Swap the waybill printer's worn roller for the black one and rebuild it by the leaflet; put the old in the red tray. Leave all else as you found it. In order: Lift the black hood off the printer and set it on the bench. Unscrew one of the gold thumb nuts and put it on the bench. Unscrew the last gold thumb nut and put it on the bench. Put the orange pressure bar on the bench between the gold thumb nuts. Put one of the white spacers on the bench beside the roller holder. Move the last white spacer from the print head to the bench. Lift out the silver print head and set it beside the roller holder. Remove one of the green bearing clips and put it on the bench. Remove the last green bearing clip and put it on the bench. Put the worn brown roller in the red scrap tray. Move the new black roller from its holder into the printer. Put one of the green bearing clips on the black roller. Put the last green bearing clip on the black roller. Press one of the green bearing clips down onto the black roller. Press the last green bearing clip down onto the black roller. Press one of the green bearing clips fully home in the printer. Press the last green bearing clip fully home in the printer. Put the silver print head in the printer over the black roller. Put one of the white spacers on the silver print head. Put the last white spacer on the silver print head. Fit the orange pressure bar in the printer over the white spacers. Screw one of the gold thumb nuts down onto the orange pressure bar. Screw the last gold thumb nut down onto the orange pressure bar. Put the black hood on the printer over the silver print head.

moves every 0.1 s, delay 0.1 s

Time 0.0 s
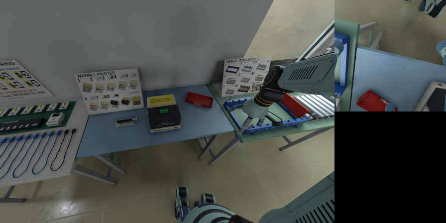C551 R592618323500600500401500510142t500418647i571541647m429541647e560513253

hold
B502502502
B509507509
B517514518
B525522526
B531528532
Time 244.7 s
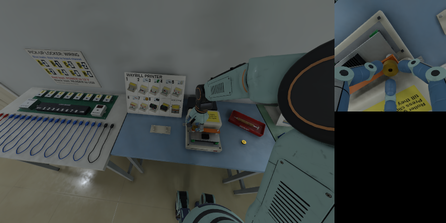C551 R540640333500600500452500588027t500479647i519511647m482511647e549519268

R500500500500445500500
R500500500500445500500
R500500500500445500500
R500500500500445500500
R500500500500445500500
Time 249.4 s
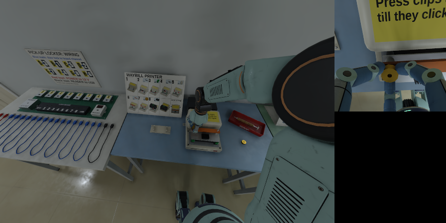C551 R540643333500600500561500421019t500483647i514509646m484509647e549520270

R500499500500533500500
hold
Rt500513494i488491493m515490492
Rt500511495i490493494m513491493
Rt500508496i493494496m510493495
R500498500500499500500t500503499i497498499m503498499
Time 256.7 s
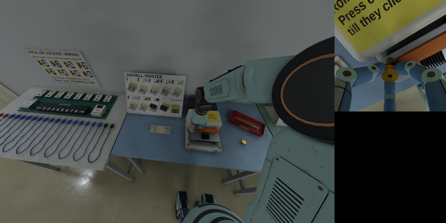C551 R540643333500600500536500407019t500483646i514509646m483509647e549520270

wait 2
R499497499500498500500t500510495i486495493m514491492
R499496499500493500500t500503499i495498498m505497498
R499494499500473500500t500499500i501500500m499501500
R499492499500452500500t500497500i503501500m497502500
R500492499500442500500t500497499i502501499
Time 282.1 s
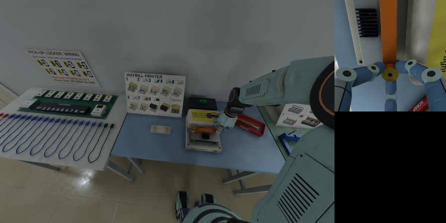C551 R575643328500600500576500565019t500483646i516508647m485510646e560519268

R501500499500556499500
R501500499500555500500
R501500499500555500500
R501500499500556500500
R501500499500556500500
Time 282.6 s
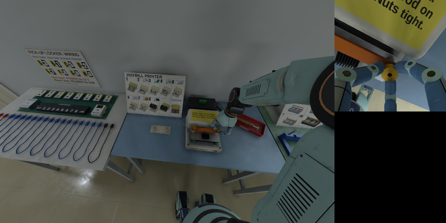C551 R575643328500600500594500466019t500482647i515508647m485509646e560519268

R500500499500556500500
R500500499500556499500
R500500499499555499500
R500500500500552500500i483492491m513489492
R500500500500533500500
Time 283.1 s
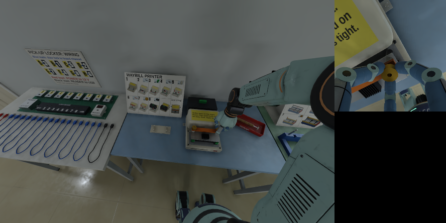C551 R575643328500600500518500402019t500482647i515508647m485509646e560519268

R500499500500512500500
R500500500t500512495i486493493m512491493
Rt500510496i489494495m510493495
Rt500508497i491495496m508494496
R500499500500498500500t500503499i497498499m503498499
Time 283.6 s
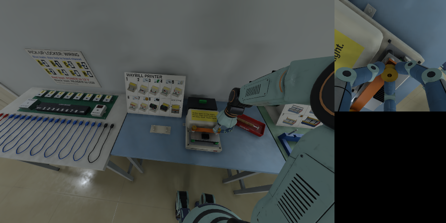C551 R575643328500600500499500400020t500482647i515509647m484509646e560519268

R500498500500493500500t500499500i501500500m499500500
R500496500500473500500t500497500i502501500m498501500
R500494500500452500500i502501499m498501499
R499494500500443500500
R499496501500441500500m499501500
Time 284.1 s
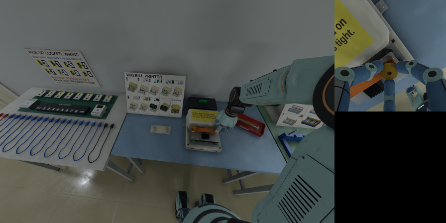C551 R575641328500600500547500412025t500479647i517510647m481509646e560518266

R500498501499440500500i502501500m501501500
R501499500499440500500t500499500m501501501
R500500500500440501500
R500500500500440501500
R500500500500441500500
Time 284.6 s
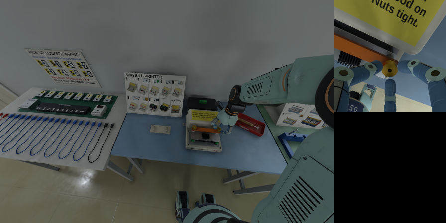C551 R575640329500600500600500504027t500478647i519511646m481511647e560518266

R500500500500440500500
R500500500500441500500m499500500
R500500500500441500500
R500500500500441500500
R500500500500442500500
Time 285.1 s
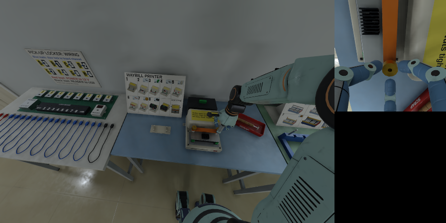C551 R575640329500600500540500592028t500478647i519511647m481511647e560518266

R500500500499441500500
R500500500499440500500
R500500500500441500500
R500500500500441500500
R500500500500441500500
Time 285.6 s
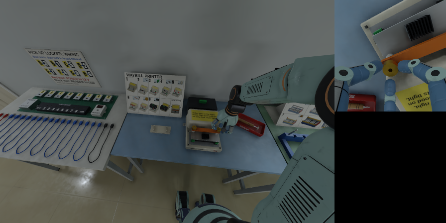C551 R575640328500600500436500577028t500478647i519511647m481511647e560518266

R500500500500440500500
R500500500500441500500
R500501500500440500500
R500503500500440500500
R500505500500440500500
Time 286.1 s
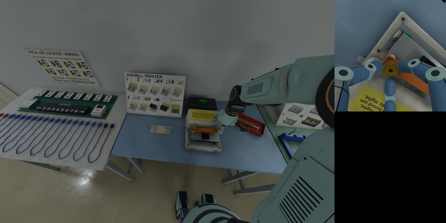C551 R575640329500600500403500475028t500478647i519511647m481511647e560518266

R500506500500441500500
R500506500500445500500
R500504500500465500500
hold
R500500500500498500500
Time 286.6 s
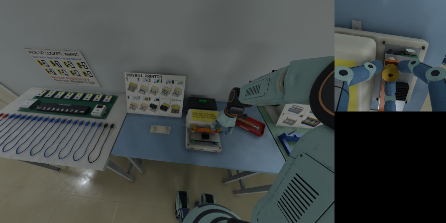C551 R575643329500600500456500410028t500478647i519511647m481511647e560519268

hold
hold
R500500500500502500500t500506500i496497500m505498500
R500500500500507500500
R500500500500526500500t500506500i496497500m505497500
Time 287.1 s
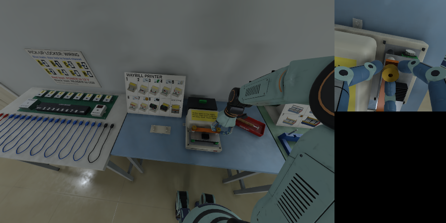C551 R575643329500600500454500411024t500481647i517510647m482510647e560519268

R500500500500545500500t500502499i499500499m502499499
R500500500500553500500t500507497i491497496m508494496
R500500500500555500500t500512494i484494492m514490492
R500500500500555500500t500515492i480491489m518488489
R500499500500555500500i481492490
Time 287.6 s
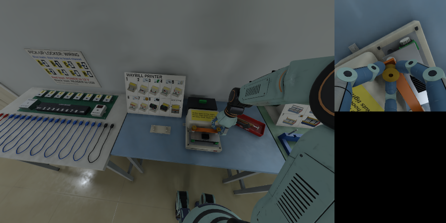C551 R575643329500600500403500478019t500483647i516508646m485510647e560519268

R500499500500555500500
R499499501500555500500i481493490m517488489
R499499501500555500500m516487489
R500499501500555500500
R500499501500555500500
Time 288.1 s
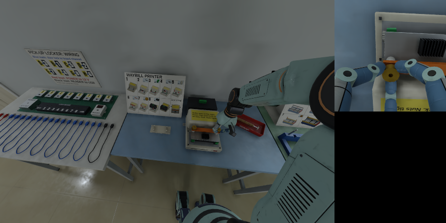C551 R575643328500600500431500572019t500483646i516507646m485509646e560519268

R500499501500556500500i480495490m516488490
R500499501500556500500
R501499501500555500500
R501499501500555500500
R501499501500555500500
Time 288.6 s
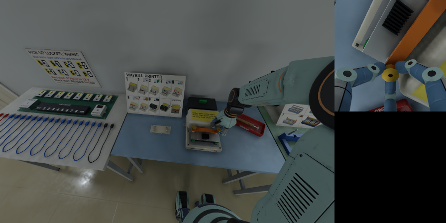C551 R575643328500600500528500596019t500483646i516508646m485509646e560519268

R501499501500555500500
R501499501500555499500
R501499501500555499500
R501499500500555500500
R501499500500555500500
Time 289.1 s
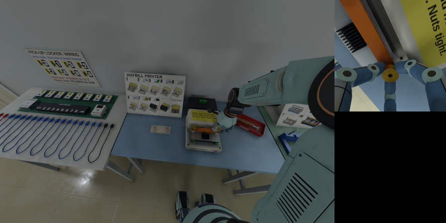C551 R574643329500600499597500525019t500483646i515508646m484509647e560519268

R501499500500555500500
R501499500500556499500
R501499499500556499500
R501499499500555500500
R501498499500555500500
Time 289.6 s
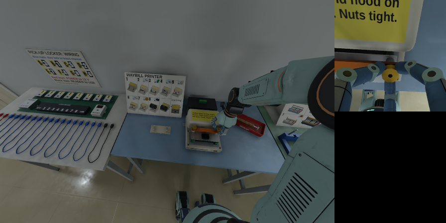C551 R575643329500600500571500429019t500483646i515508646m484509647e560519268

R500498499500555499500
R500499499500552499500
R500499499500532500500
hold
hold
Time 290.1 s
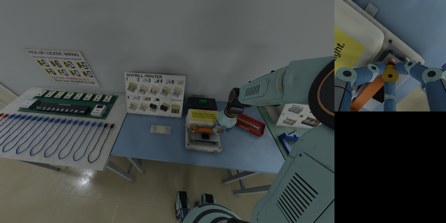C551 R575643328500600500498500400019t500483646i515508646m484509647e560519268

R500498500500500500500
Rt500511495i486496493m514492492
R500498500500498500500t500504499i495499498m505497498
R499497500500493500500t500499500i501500500m499500500
R499495499500475500500t500497500i503501500m498501500
R500493499500456500500t500497499m498501499
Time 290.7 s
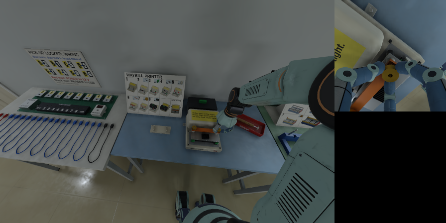C551 R575643329500600499507499400022t500481647i516509647m482509647e560519267

R500494500500447500500
R500495500500445500500m499501500
R500497500500444500500t500499500i501501500
R500499500500445500500m500501500
R500501500500445501500
